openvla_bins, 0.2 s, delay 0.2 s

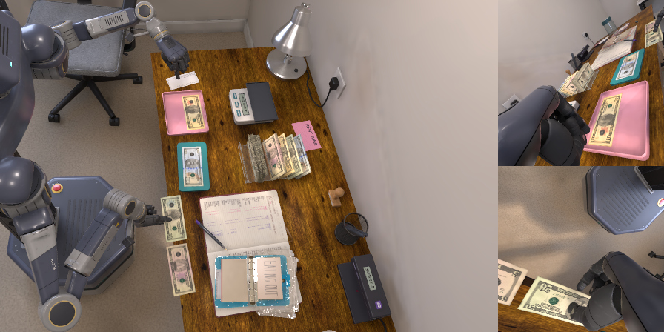R -273 177 1363, 74 14 66, -67 27 69, 11, tips 15 29 124, 15 65 125, 7 44 75, -9 40 66, -22 39 59. L -257 -327 1530, 15 72 68, -69 -42 60, 0, tips 21 -44 80, 18 -47 124, 6 -43 75, -10 -41 66, -22 -39 60. Base. Camera 1317, 14 -47 -87

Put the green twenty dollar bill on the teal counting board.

127 127 127 128 128 128 10 128 129 128 128 126 128 128 128 128 128 128 128 128 128 128 128 128 128 128 128 128 0 128 128 128 128 128 128 128 128 128 128 128 128 128 128 128 128 128 128
